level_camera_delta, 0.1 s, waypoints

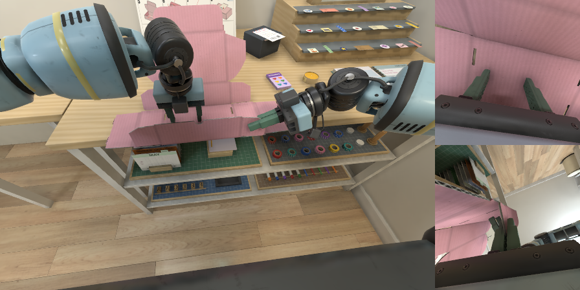R 91 314 299, -90 43 -8, 3 -13 -99, 2. L -91 342 352, -2 99 17, 99 0 11, 65. Base. Camera 1159, 0 80 60, 100 0 0

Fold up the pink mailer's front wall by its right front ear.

R500500502484510494499 L500502500500500501499 B500500500
